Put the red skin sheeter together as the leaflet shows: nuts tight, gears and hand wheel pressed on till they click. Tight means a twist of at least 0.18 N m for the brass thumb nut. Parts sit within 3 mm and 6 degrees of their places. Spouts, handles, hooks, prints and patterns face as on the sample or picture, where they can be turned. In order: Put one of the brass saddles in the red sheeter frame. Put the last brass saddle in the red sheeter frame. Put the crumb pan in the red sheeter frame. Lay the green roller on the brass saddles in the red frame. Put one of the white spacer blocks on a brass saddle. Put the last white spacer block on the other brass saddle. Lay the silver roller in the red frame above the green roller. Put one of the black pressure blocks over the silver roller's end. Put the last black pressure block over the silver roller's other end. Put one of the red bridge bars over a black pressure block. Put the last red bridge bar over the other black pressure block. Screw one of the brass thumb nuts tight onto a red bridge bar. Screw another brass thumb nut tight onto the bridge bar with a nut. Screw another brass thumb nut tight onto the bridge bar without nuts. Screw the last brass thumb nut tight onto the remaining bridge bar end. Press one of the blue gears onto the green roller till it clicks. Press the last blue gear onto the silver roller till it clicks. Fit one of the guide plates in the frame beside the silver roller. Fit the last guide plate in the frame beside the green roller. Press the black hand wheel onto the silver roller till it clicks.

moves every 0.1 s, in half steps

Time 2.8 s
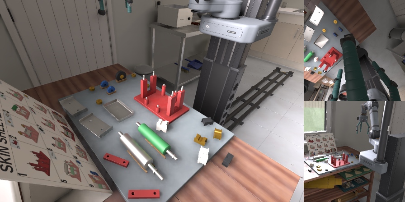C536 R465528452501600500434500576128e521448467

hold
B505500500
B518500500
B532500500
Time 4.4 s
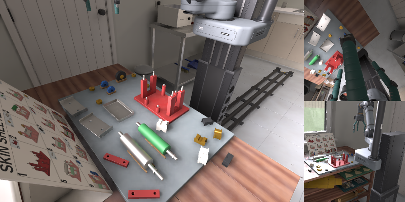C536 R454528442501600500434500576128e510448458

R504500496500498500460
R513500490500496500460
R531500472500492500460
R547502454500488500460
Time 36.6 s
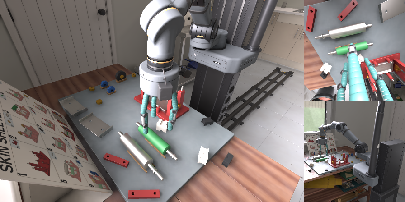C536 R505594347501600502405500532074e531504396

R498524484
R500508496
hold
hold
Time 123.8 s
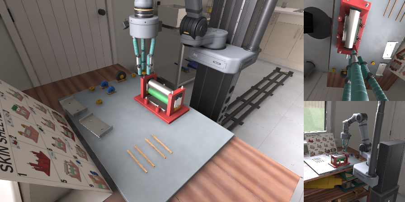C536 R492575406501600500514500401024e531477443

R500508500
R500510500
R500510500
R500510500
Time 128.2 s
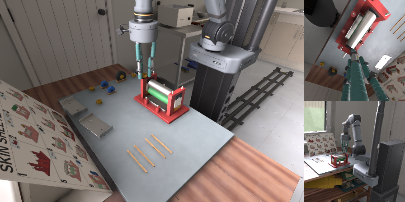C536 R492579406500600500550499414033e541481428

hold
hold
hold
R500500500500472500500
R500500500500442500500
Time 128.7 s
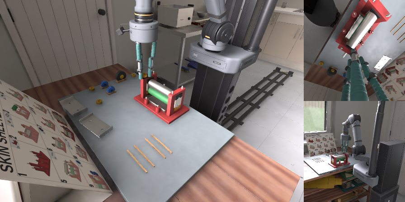C536 R492579406500600500557500418033e541481429

R500500500500416500500
R500500500500400500500
R500500500498392500500
R500500500498390500500
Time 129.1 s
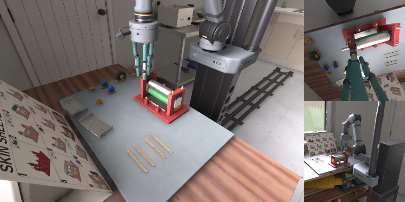C536 R492579406501600499597499475033e540480430

R500500500500392500500e500498502
R500500500500392502500
R502500500500390502500
R500500500500390500500
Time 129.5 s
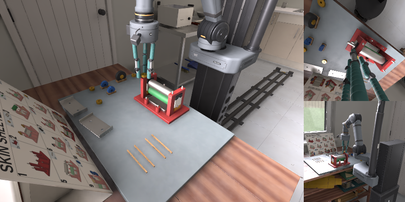C536 R493579406500600500584500554033e540479431

R498500500500392500500
R500500500500392500500
R500500500500390500500
R500500500500390500500
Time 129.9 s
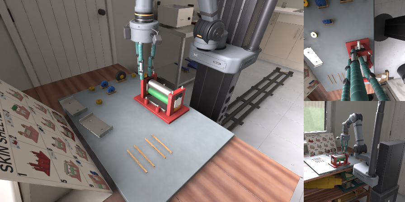C536 R493579406500600500518500598033e538478432

R500500500500390500500
R500500500500392500500
R500500500500392500500
R500500500500390500500
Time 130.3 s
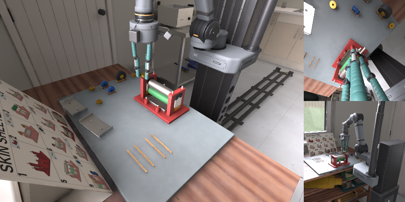C536 R493579406500600500440500580033e536477435

R500500500500390500500
R500500500500392500500
R500500500500392500500
R500500500500390500500
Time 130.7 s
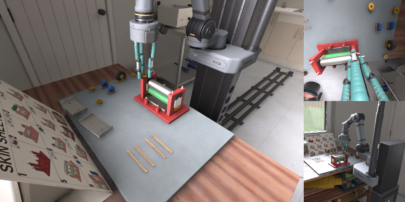C536 R492579406500600500401500510033e534477437

R500500500500390500500
R500500500500392500500
R500500500500392500500
R500500500500392500500
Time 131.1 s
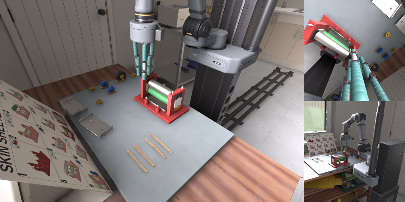C536 R492579406500600500425500434033e532477440

R500500500500390500500
R500500500500394500500
R500500500500410500500
R500500500500430500480
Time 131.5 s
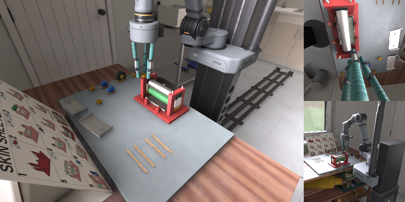C536 R492579406500600500492500400033e530477442

R500500500500456500500
R500500500498478500500
R500500500498492500500
R500500500500498500500
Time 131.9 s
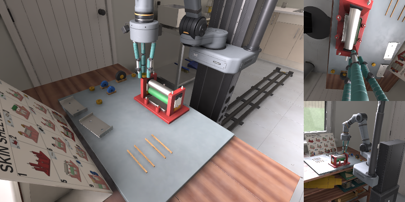C536 R492579406500600499514499401024e530477443

hold
hold
hold
hold
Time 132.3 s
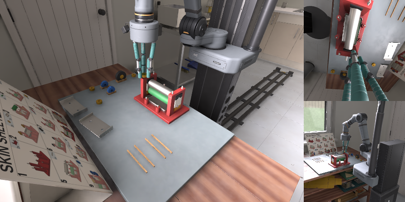C536 R492579406500600500514499401024e530477443

R500500500500528500500
R500500500500558500500e509500489
R500500500500584500500
R500500500500600500500
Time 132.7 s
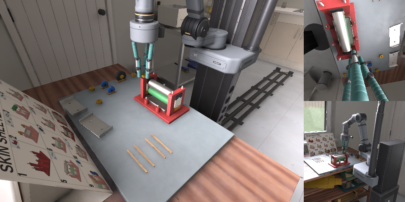C536 R493579406500600500467500406024e531477441

R500500500500606498500
R500500500500608498500
R500500500500610498500
R500500500500610498500
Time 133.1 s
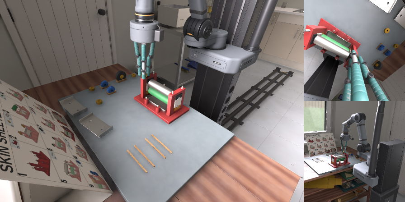C536 R493579406500600500408500460024e533477439

R500500500500610498500
R500500500500610498500
R500500500498610498500
R500500500498608498500
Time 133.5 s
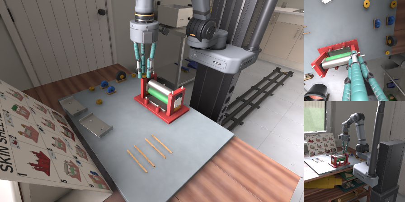C536 R493579406500600500409500541024e535477436

R500500500498608498500
R500500500498610498500
R500500500498610498500
R500500500498608498500
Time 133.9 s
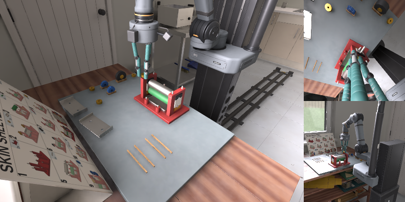C536 R493579406501600500468500595024e536478434

R500500500498608498500
R500500500500610500500
R500500500500610500500
R500500500500610500500
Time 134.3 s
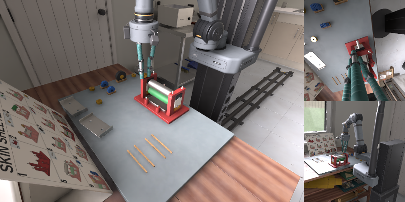C536 R493579406501600500548500588024e538478432

R500498500500608498500
R498498500498608498500
R498498500500608500500
R498498500500610500500
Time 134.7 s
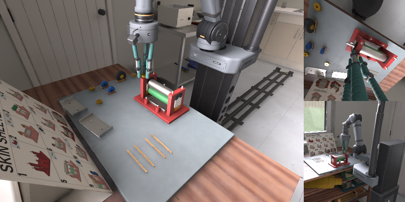C536 R493579406500600500597500525024e540479431

R498498500500610500500
R498498500500610500500
R498498500500610498500
R498498500500606498500
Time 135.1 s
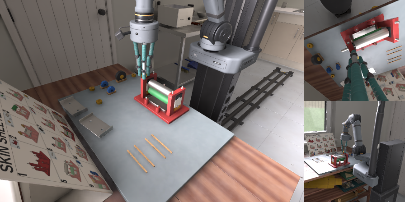C536 R493579406500600500584499446024e541480429

R498498500500590500500
R498498500500570500510
R498498500500544500500
R498498500500522500500
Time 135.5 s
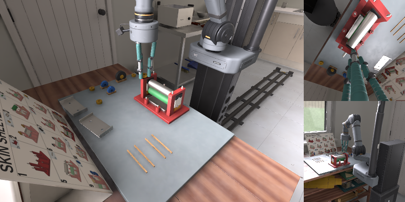C536 R492579406500600500552500414032e542481428

hold
hold
hold
hold
hold
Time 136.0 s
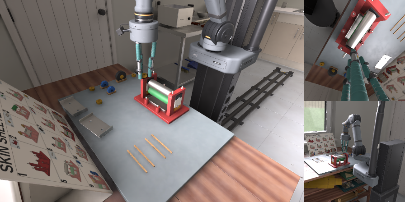C536 R492579406500600500550500414034e542481428

R502500500500474500500
R500500500500442500500
R500500500500416500500
R500500500498400500500
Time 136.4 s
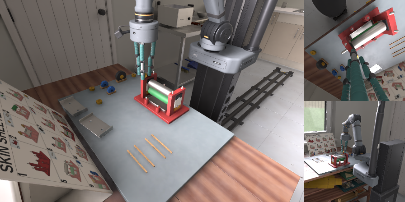C536 R493579406500600500585500447034e541480429

R500500500498392500500
R500500500500390500500
R500500502500392500500
R500500500500392500500
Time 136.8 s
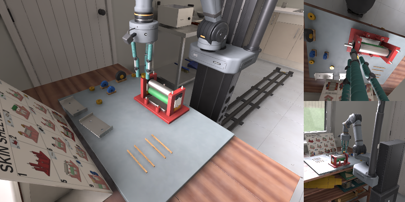C536 R492579406501600499597499525034e540479430

R500500500500390502500
R500500500500390502500e498498502
R500500500500392500500
R500500500500392500500
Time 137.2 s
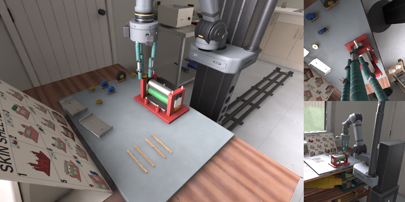C536 R493579406500600500547500588034e539479431

R498500500500390500500
R500500500500390500500
R500500500500392500500
R500500500500392500500
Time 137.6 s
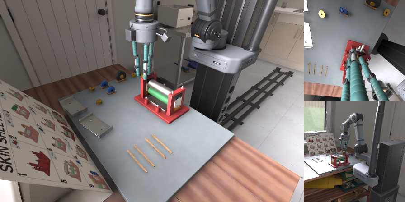C536 R492579406500600500467500594034e537478433

R500500502500390500500
R500500500500390500500
R500500500500392500500
R500500500500392500500
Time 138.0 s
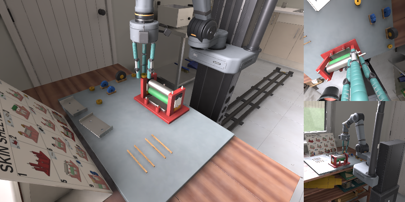C536 R492579406500600500408500540034e535477436

R500500500500390500500
R500500500500390500500
R500500500500392500500
R500500500500392500500
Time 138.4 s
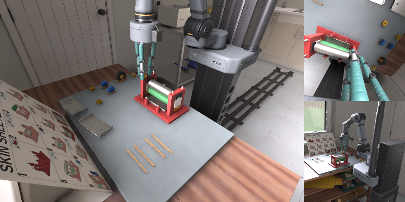C536 R492579406500600500409500460034e533477439

R500500500500392500500
R500500500500390500500
R500500500500390500500
R500500500500394500500e494500505
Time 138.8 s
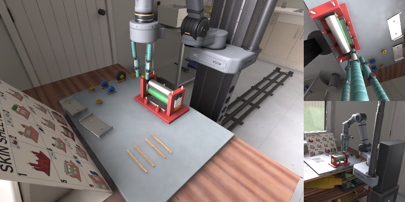C536 R492579406500600500468500405034e531477441

R500500500500410500500
R500500498500430500479
R500500500500456500500
R500500502500478500500
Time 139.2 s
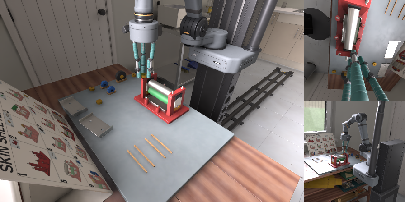C536 R492579406501600500513500401025e530477442

hold
hold
hold
hold
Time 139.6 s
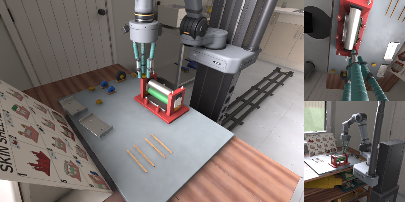C536 R492579406500600500514500401024e530477442

R500500500500528500500
R500500500500558500500
R500500500500582500500
R500500500500600500500
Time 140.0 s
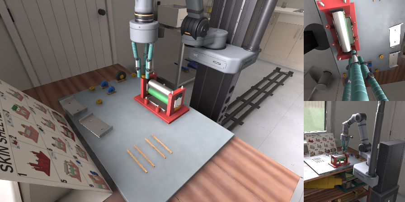C536 R493579406500600500467500406024e531477441

R500500500500608500500
R500500500500608500500
R500500500500610500500
R500500500500610498500
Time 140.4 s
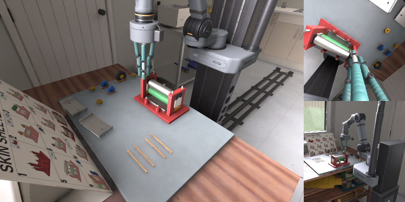C536 R493579406500600500408500460024e533477439

R500500500500610498500
R498500500500608498500
R500500500500608498500
R500498500500610498500
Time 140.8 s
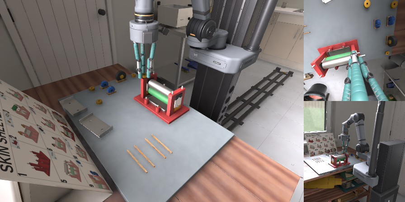C536 R493579406500600500408500540024e535477436

R500498500500610498500
R500498500500610500500
R500498500500608500500
R500498500500608500500
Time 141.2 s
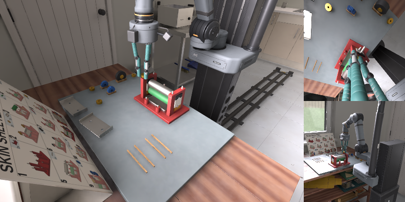C536 R493579406501600500467500595024e536478434

R498498500498610500500
R500498500498610498500
R500498500498608498500
R500498500500608500500
